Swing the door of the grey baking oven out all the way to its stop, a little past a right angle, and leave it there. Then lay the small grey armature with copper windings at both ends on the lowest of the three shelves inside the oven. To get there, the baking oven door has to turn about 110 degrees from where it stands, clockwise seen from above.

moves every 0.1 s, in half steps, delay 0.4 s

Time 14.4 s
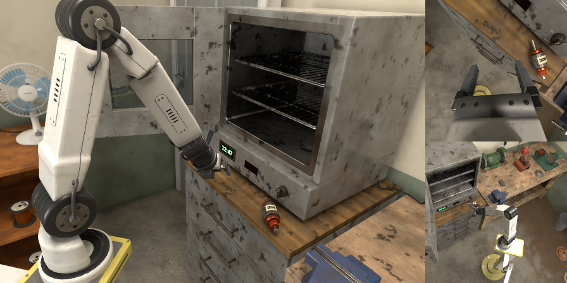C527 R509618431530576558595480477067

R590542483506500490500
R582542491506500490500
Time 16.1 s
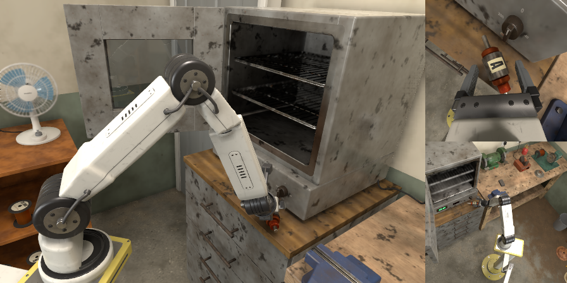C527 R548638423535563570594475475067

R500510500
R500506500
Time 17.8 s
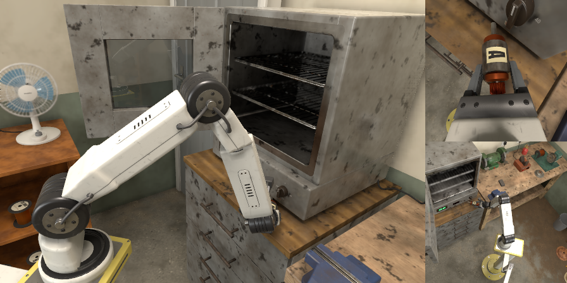C527 R547645421529558576596480478047

R431468541484514522500
R435476543484516522500
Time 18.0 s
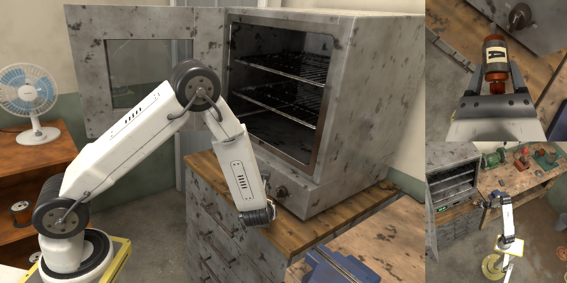C527 R543639420530560574595482476047

R445480543484520518500
R455480543484522512500
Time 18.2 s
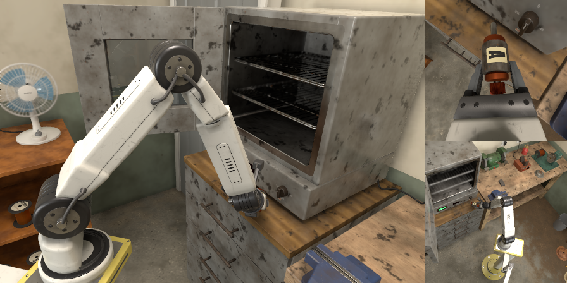C527 R537634421529564571596487474047

R465478542488522506500
R478476538494520500500
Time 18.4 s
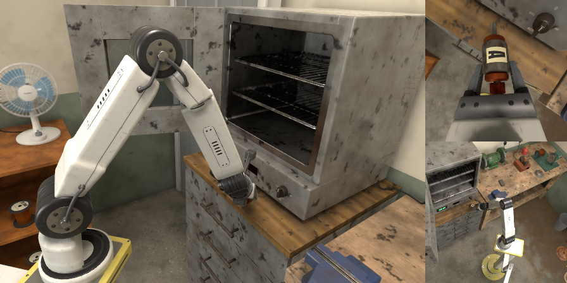C527 R527630426526572564595494468047

R488474534496520496500
R492474534498520496500
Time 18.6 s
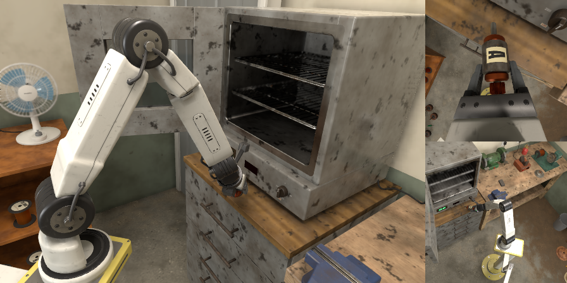C527 R521628431525579557592499461047

R493468540500524492500
R497462544502528488500
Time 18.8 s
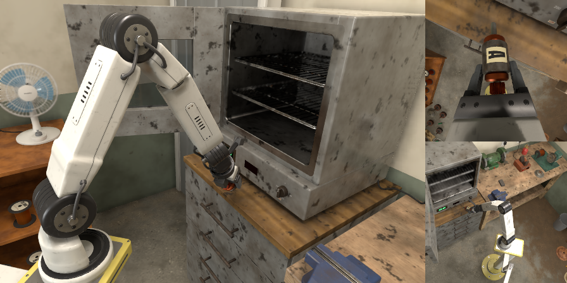C527 R517627436527582550589499454047

R503458544506530486500
R511454542512530484500
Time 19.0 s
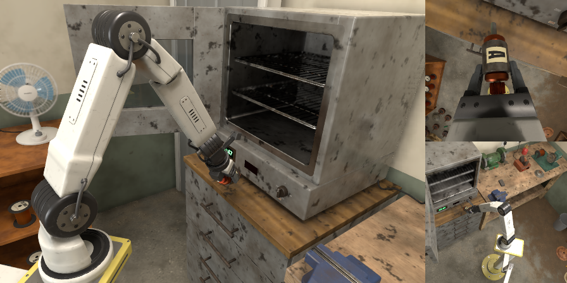C527 R516625439531583547586497449047

R517452540516528482500
R520450536518526480500
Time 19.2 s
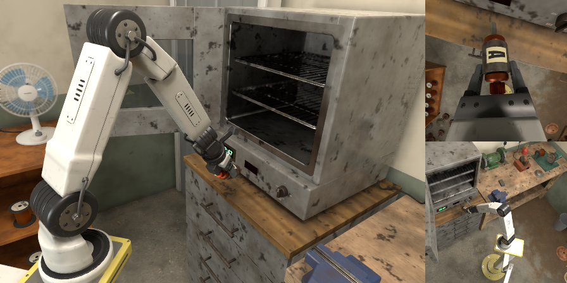C527 R515622444538582543580494440047

R524450532520526480500
R530452528520526482500
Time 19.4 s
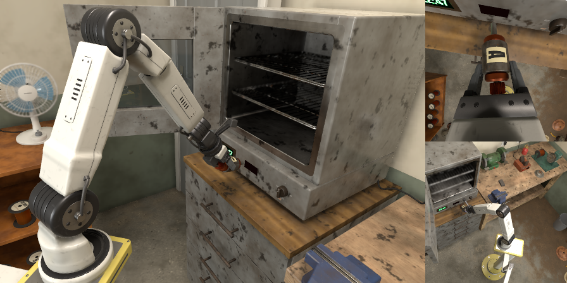C527 R515618449547579539572491431047

R532456522520524484500
R534460516520522484500
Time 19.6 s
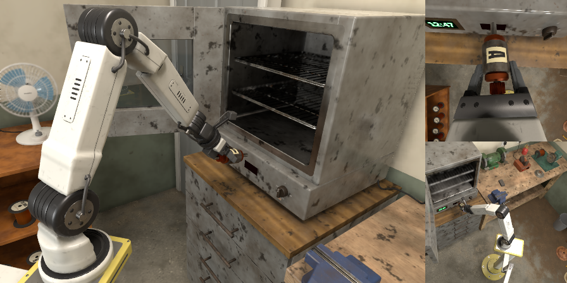C527 R517613453556574538564491423047

R526470510516516488500
R518480504510510492500
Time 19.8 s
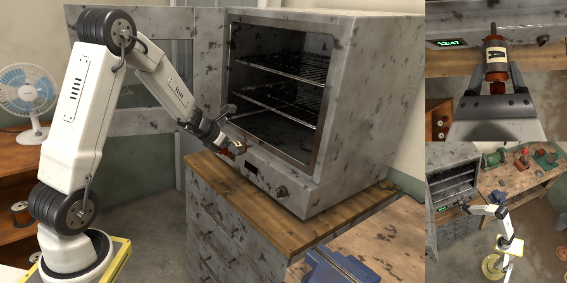C527 R519609456563569537557492419047

R508488502
R502494500
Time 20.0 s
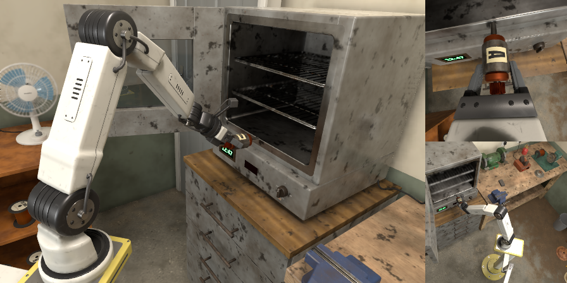C527 R523603459572560535547496412047

hold
hold
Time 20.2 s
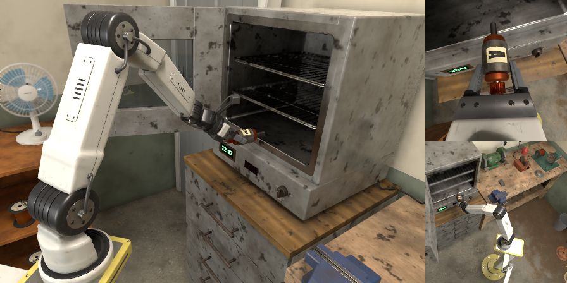C527 R526601460576556534542499409047

R510498506
R524498512500498500500
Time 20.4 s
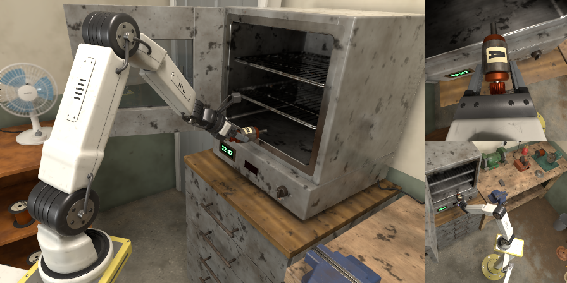C527 R528599461578553533539500408047

R544498523498494500500
R562498531498490502500
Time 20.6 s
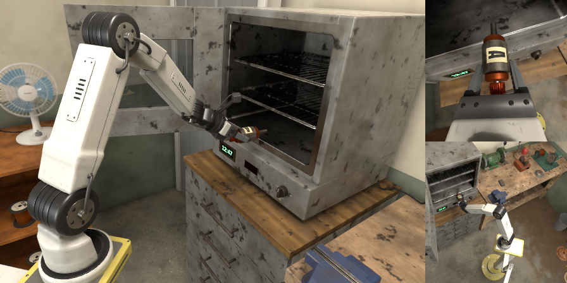C527 R528599461578553533539500408047

R572498537498490502500
R573498539500490502500
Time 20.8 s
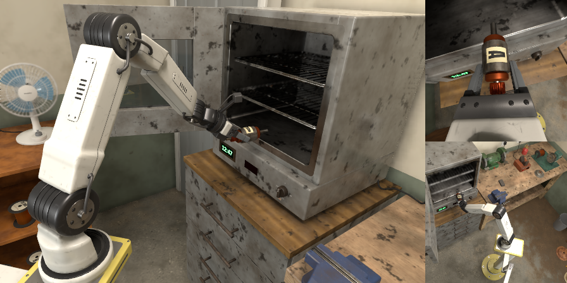C527 R528599461578553533539500408047

R571498539500490502500
R568498537500490502500
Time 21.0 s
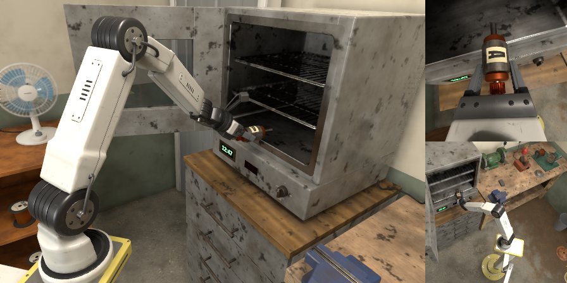C527 R533599464577554534541500409047

R558498533500492500500
R548500527500492498500
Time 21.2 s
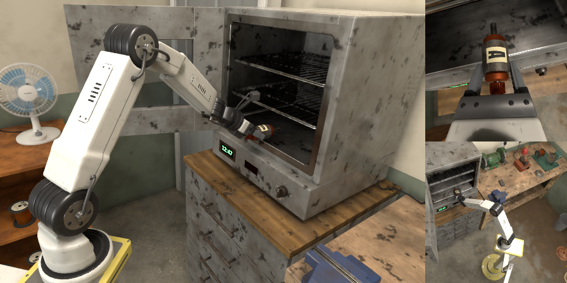C527 R543600469574556537545500411047

R532504520
R520504514
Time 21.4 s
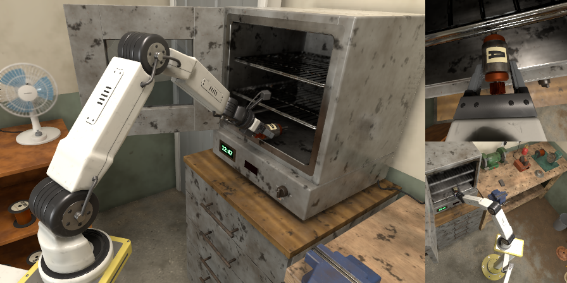C527 R551600473572557540548500413047

R510502508
R504500504
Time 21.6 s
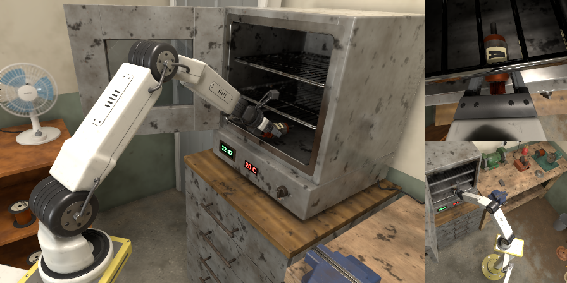C527 R555601475571557541550500414047

R500500502
hold
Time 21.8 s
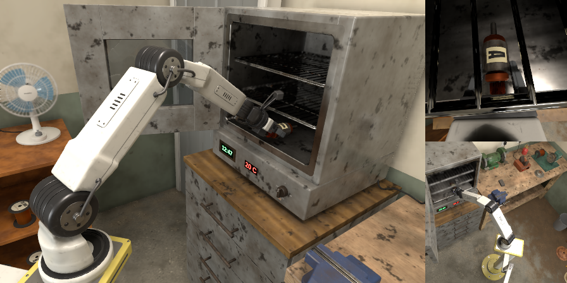C527 R560602478570557543552499415047

R500498500
hold
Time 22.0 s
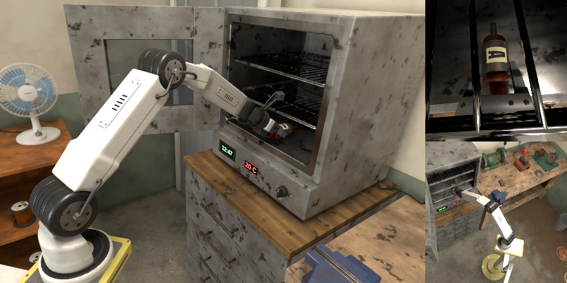C527 R561603478570557543552500415047

R500500500500500502510
R500500500500500502507
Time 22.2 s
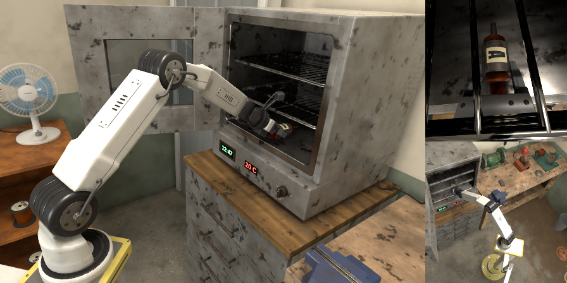C527 R561603478570557543552500415047

hold
hold
hold
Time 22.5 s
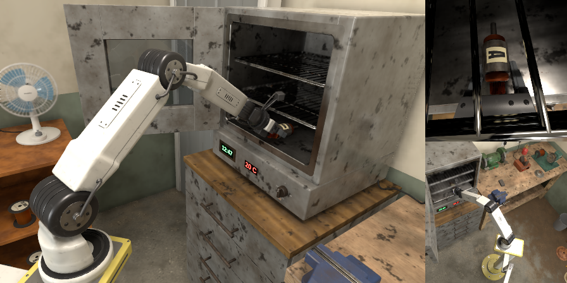C527 R561603478570557543552500415047

hold
R498502500500500500503
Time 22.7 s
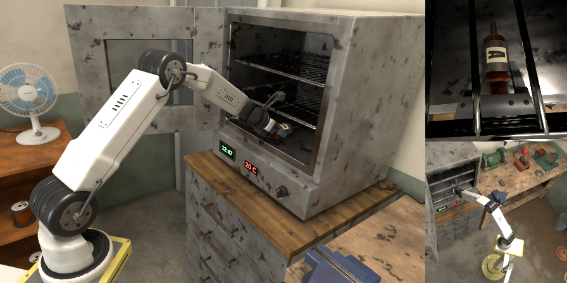C527 R561603478570558543552500415047

R492502496
R482498488500500500507
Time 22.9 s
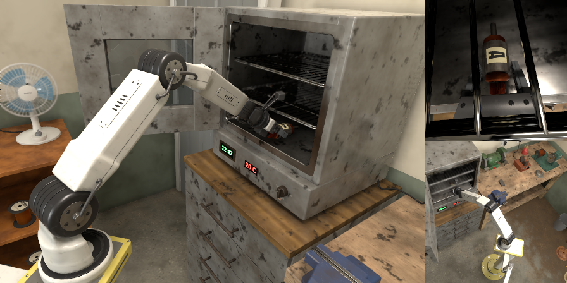C527 R561603479570557543552500415054

R466494478
R450490471500500500504
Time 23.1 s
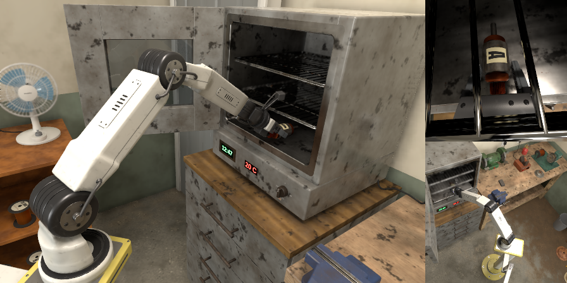C527 R561603479570557543552500415054

R438488463500504500500
R431486455500506500500
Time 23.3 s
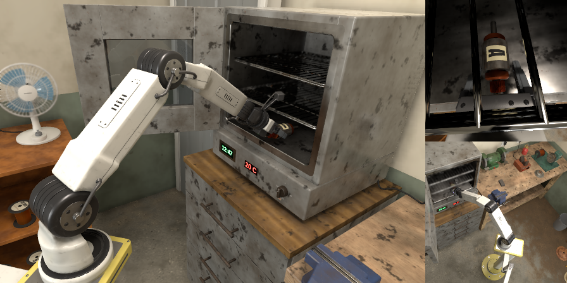C527 R560603478570557543552500415064

R425482451500510500500
R421478447500512500500
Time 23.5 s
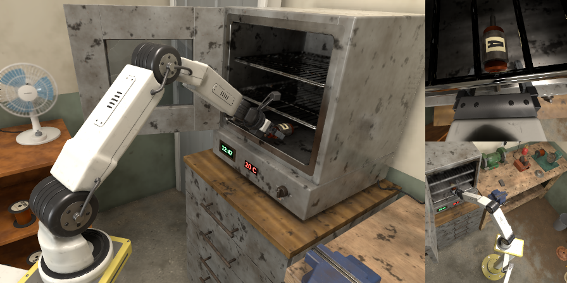C527 R555602475570557543552500415068

R423478449500512500500
R431482453500512500500
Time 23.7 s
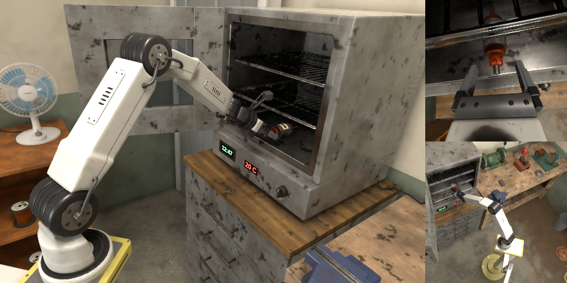C527 R550601472570557542551500414068

R448488463498510502500
R466492476
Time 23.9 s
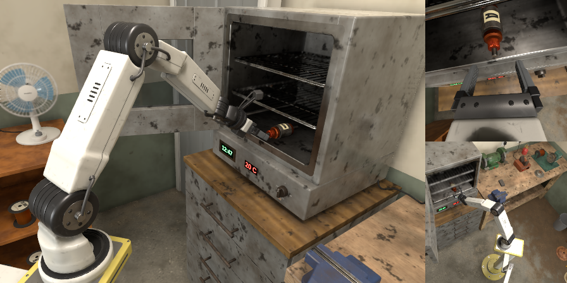C527 R540598465572557539547500412068

R484496490500502500500
hold
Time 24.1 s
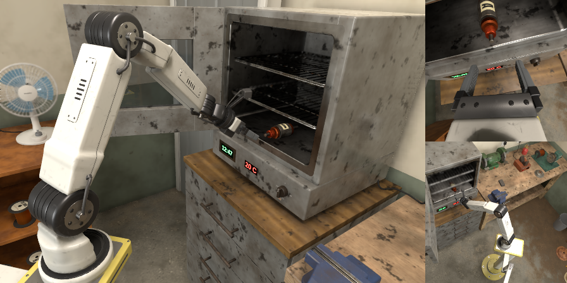C527 R531596460574557536544500410068

R500500500
hold
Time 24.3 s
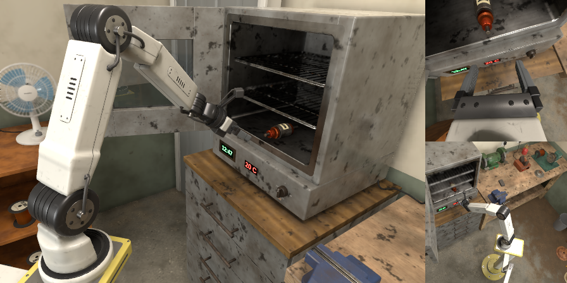C527 R526594456575558533541500409068

hold
hold
